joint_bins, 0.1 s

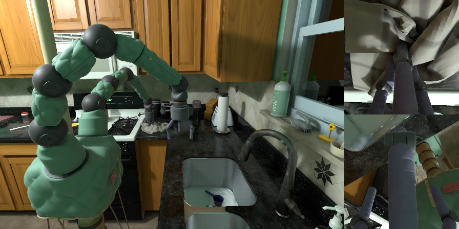R joints -27 24 25 85 -22 56 40, 494 23 485, 0 0 -100, 0 -100 0, 102. L joints 71 42 6 73 -11 34 -43, 243 777 248, 4 10 -99, 35 -93 -8, 19. Torso joints 381. Camera 483 -767 842, -3 95 -30, 100 2 -2

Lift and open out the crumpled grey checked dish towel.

128 128 128 128 128 128 128 255 128 128 128 128 128 128 128 35 128
